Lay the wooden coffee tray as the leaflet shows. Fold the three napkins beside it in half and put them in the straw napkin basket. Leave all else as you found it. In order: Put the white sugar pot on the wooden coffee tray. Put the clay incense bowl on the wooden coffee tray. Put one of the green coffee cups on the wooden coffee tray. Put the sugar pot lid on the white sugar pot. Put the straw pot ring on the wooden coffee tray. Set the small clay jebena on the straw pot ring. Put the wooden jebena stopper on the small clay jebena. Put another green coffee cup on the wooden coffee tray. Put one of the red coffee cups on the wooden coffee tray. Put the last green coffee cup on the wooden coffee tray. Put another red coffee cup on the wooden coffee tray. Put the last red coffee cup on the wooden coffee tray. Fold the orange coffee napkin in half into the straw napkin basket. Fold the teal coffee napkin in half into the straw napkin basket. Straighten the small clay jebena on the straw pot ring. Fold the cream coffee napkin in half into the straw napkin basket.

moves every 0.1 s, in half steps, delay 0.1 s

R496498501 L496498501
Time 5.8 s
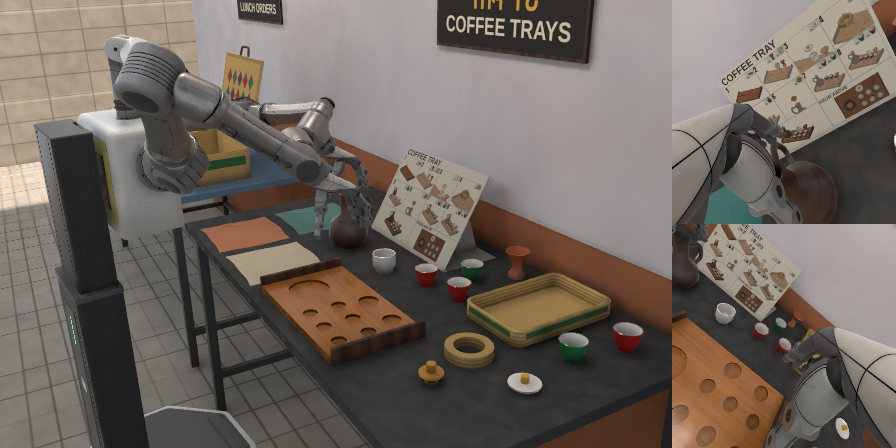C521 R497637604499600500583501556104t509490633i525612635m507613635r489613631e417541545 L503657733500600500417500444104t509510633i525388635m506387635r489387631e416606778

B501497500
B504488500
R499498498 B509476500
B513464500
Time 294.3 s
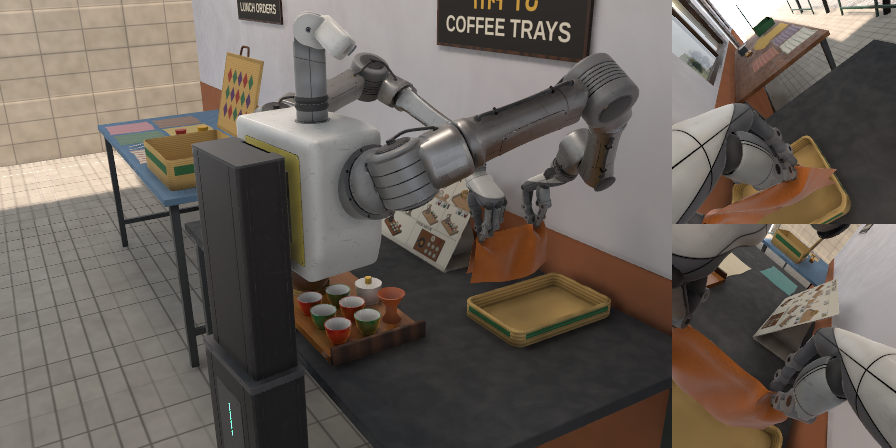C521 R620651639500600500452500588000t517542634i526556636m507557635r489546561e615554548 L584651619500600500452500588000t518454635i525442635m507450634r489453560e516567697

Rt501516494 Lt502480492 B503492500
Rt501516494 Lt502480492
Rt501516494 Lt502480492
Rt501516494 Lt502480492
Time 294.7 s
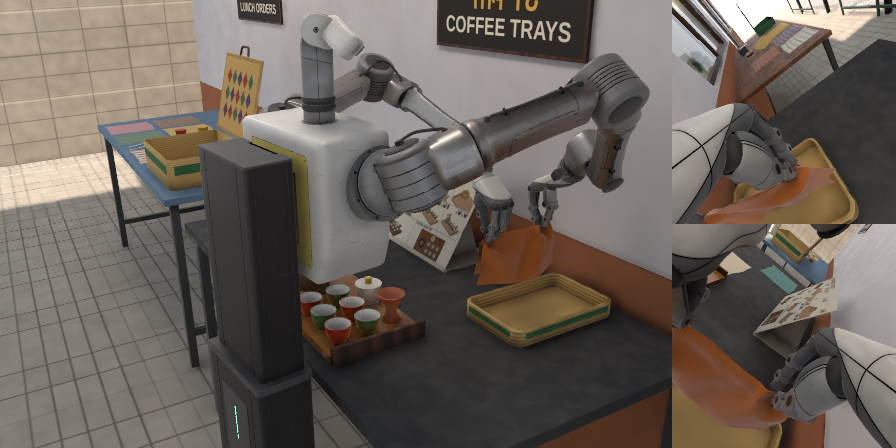C521 R622651637500600500452500588000t517542634i526556636m507557635r489546561e618554546 L586651618500600500452500588000t518454635i525442635m507450634r489453560e519567695

Rt501516494 Lt502480492
Rt501516494 Lt502480492
Rt501516494 Lt502480492
Rt501516494 Lt502480492
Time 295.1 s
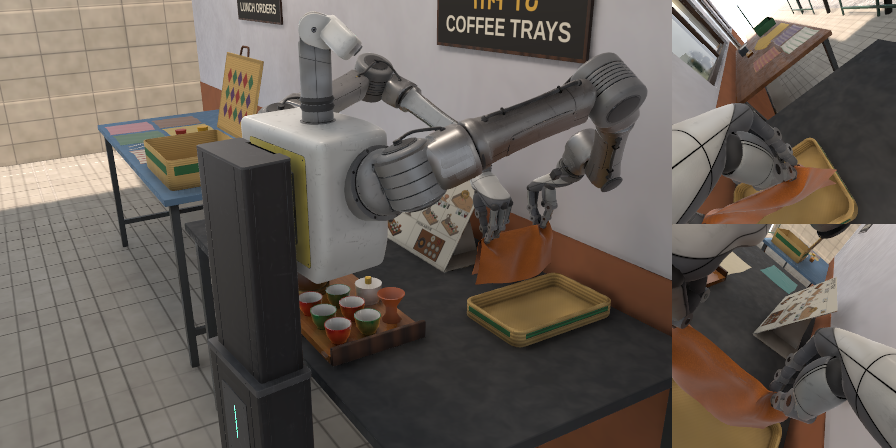C521 R622651638500600500452500588000t517542634i526556636m507557635r489546561e618554546 L586651618500600500452500588000t518454635i525442635m507450634r489453560e519567695

Rt501516494 Lt502480492
Rt501516494 Lt502480492
Rt501516494 Lt502480492
Rt501516494 Lt502480492
Rt501516494 Lt502480492
R500502500t501516494 L500502500t502480492
R505508503t501516494 L503508503t502480492
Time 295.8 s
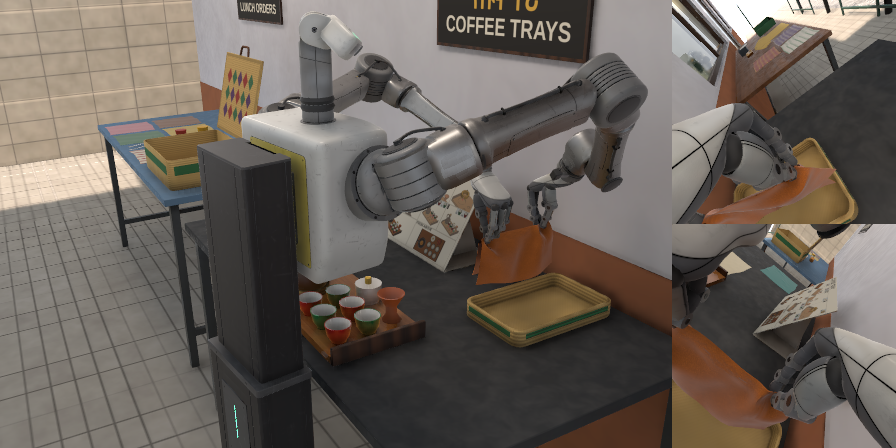C521 R622651638500600500452500588000t517542634i526556636m507557635r489546561e618554546 L586651618500600500452500588000t518454635i525442635m507450634r489453560e519567695

R508514506t501516494 L509514508t502480492
R513520506500502500500t501516494 L514520510500502500500t502480492
R518524509t501516494 L516524509t502480492
R518526511t501516494 L516524511t502480492
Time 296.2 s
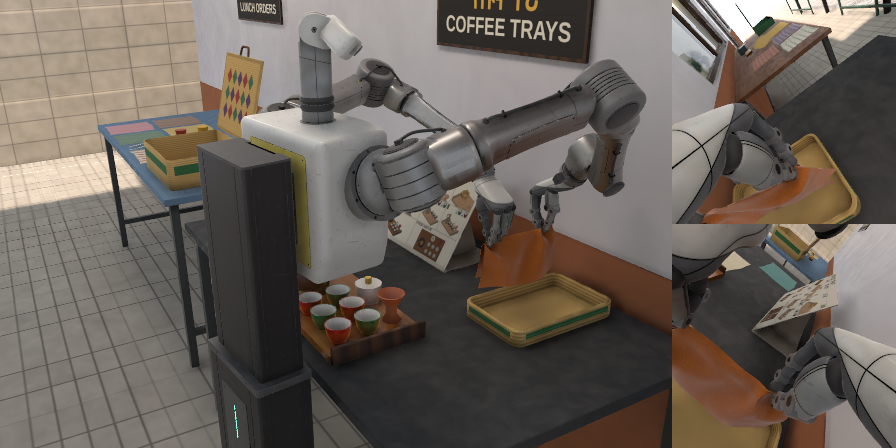C521 R624655639500600500453500588000t517542634i526556636m507557635r489546561e619557547 L589655620500600500453500588000t518454635i525442635m507450634r489453560e520570695

R518526509t501516494 L516526511t502480492
R518526509501502497500t501516494 L516526511500502500500t502480492
R516528509t501516494 L515530512t502480492
R513530506t501516494 L512530511t502480492
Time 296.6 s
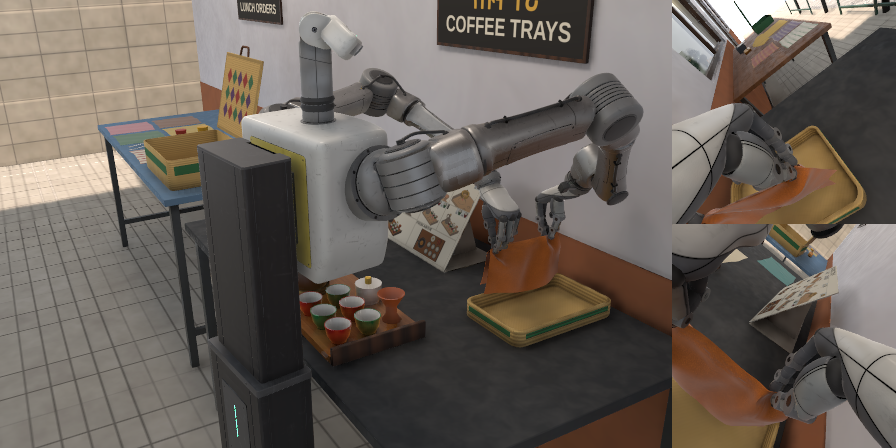C521 R629661641500600500454500589000t517542634i526556636m507557635r489546561e619563550 L593661622500600500454500589000t518454635i525442635m507450634r489453560e522577695

R508532504500502500500t501516494 L508532506t502480492
R505534503t501516494 L505534503t502480492
R503534501t501516494 L502536499t502480492
R499534498t501516494 L500534500t502480492
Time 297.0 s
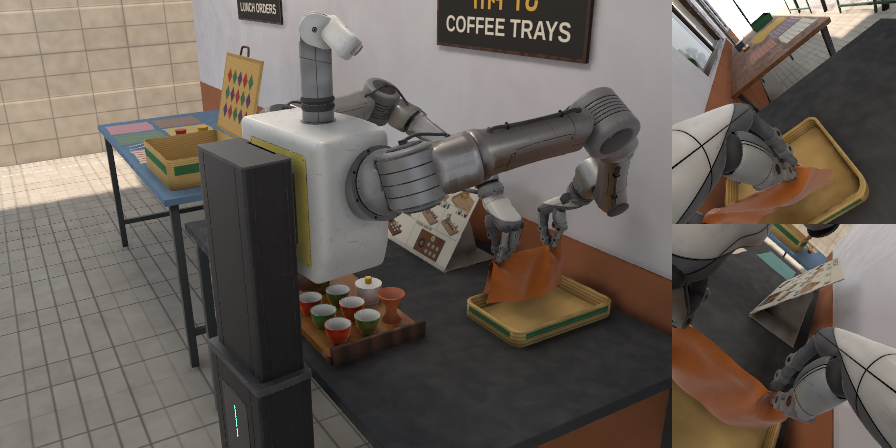C521 R631668642500600500455500589000t517542634i526556636m507557635r489546561e620570552 L595668624500600500454500589000t518454635i525442635m507450634r489453560e523583694

R499534496t501516494 L499534496t502480492
R498536494t501516494 L498536494t502480492
R500534494t501516494 L502536493t502480492
R501534491t501516494 L501534491t502480492
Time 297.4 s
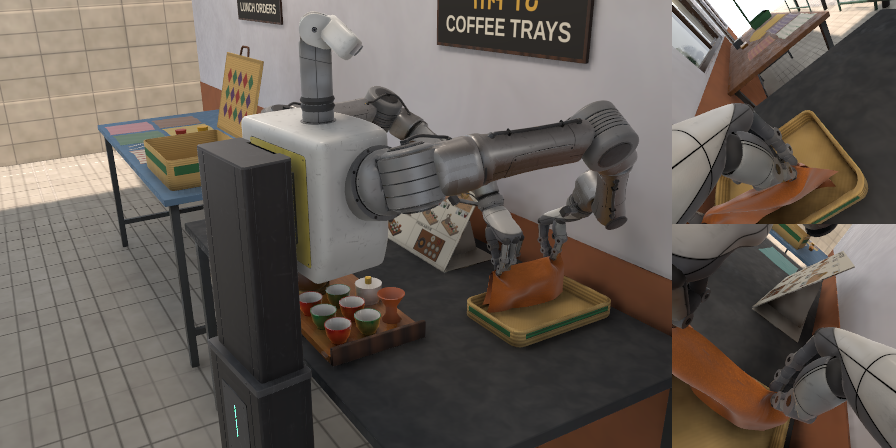C521 R631676642500600500455500589000t517542634i526556636m507557635r489546561e620576553 L595676623500600500454500589000t518454635i525442635m507450634r489453560e524588693

R503528491t501516494 L501528491t502480492
R503524489t501516494 L501524491499500498500t502480492
R501518491t501516494 L501518491t502480492
R500512494t501516494 L500512494t502480492
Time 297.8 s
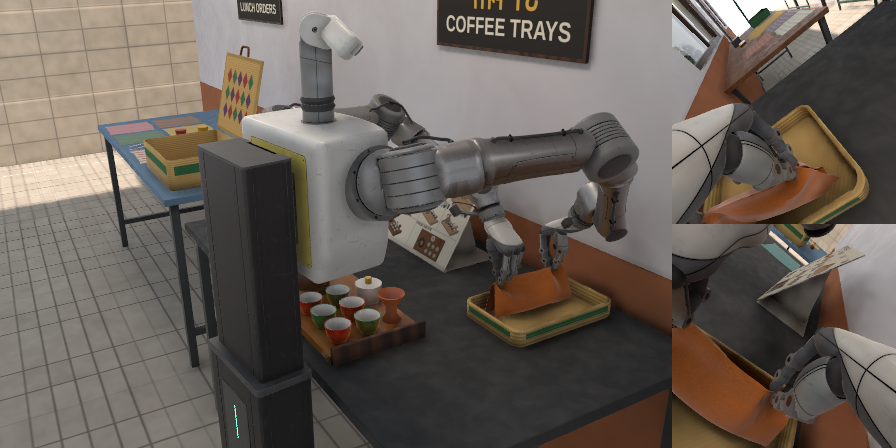C521 R632682640500600500455500589000t517542634i526556636m507557635r489546561e621581552 L596683622500600500454500589000t518454635i525442635m507450634r489453560e526593692

R499504498t501516494 Lt502480492
R497500499t501516494 Lt502480492
Rt501516494 Lt502480492
Rt501516494 Lt502480492
